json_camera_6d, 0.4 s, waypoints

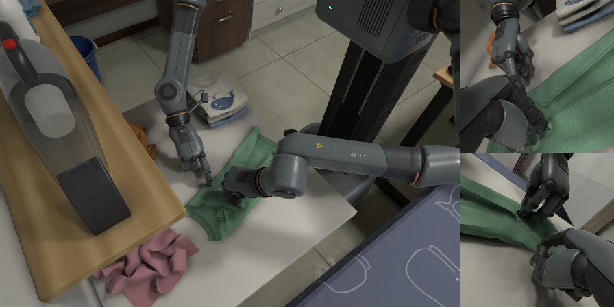R -88 42 893, 7 71 70, 35 64 -69, 0, tips 35 78 94, 30 110 120, 6 40 65, -13 37 59. L 29 101 826, 0 56 83, 87 41 -28, 0, tips 16 -43 122, 24 -51 125, 6 -52 123, -13 -48 121. Base. Camera 1496, 0 -57 -82
{"right": {"position": [-0.088, 0.042, 0.893], "rotation": [0.935, -0.294, 0.199, 0.347, 0.640, -0.685], "gripper": 0.000, "thumb": [0.035, 0.078, 0.094], "index": [0.030, 0.110, 0.120], "middle": [0.006, 0.040, 0.065], "ring": [-0.013, 0.037, 0.059]}, "left": {"position": [0.029, 0.101, 0.826], "rotation": [0.498, -0.716, 0.490, 0.867, 0.412, -0.279], "gripper": 0.000, "thumb": [0.016, -0.043, 0.122], "index": [0.024, -0.051, 0.125], "middle": [0.006, -0.052, 0.123], "ring": [-0.013, -0.048, 0.121]}, "base": [0.000, 0.000, 0.000]}

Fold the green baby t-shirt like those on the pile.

{"right": {"position": [-0.089, 0.044, 0.897], "rotation": [0.935, -0.293, 0.201, 0.350, 0.653, -0.672], "gripper": 0.000, "thumb": [0.035, 0.078, 0.094], "index": [0.029, 0.102, 0.123], "middle": [0.006, 0.040, 0.065], "ring": [-0.013, 0.038, 0.060]}, "left": {"position": [0.042, 0.113, 0.819], "rotation": [0.399, -0.759, 0.515, 0.917, 0.328, -0.227], "gripper": 0.000, "thumb": [0.018, -0.053, 0.119], "index": [0.023, -0.043, 0.122], "middle": [0.006, -0.050, 0.123], "ring": [-0.013, -0.048, 0.121]}, "base": [0.000, 0.000, 0.000]}
